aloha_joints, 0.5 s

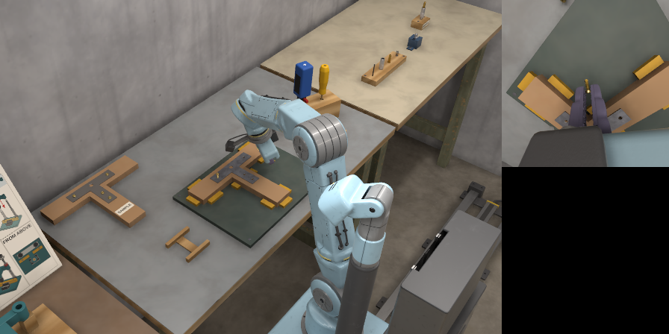R joints 10 13 -10 104 -39 80 85, 436 -192 46, -16 -26 -95, -85 53 0, 8. Torso joints 312. Base. Camera -303 810 1107, 47 -58 -66, -77 -63 1
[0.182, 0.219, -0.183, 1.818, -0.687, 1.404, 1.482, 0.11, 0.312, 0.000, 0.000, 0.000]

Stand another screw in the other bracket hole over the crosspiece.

[0.435, 0.221, -0.160, 1.769, 0.025, 1.361, 1.148, 0.00, 0.312, 0.000, 0.000, 0.000]
